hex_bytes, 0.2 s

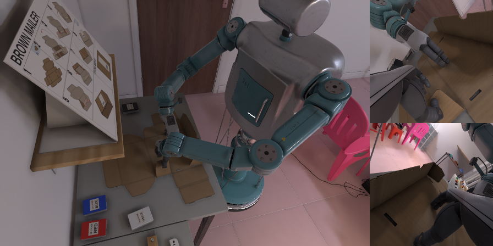R 2 806 625, -10 99 -7, 40 -2 -92, 79, tips 15 0 125, 20 96 125, 4 93 125. L -33 789 504, -14 97 -19, 36 -12 -92, 19, tips 17 -24 106, 17 -72 107, 6 -44 74. Base. Camera 822, 6 73 68, 100 -9 0

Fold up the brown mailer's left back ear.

8008008008008008002E88008008008008008008017E080A81E77B893800800800C5280880C80B800800800800800800800800800
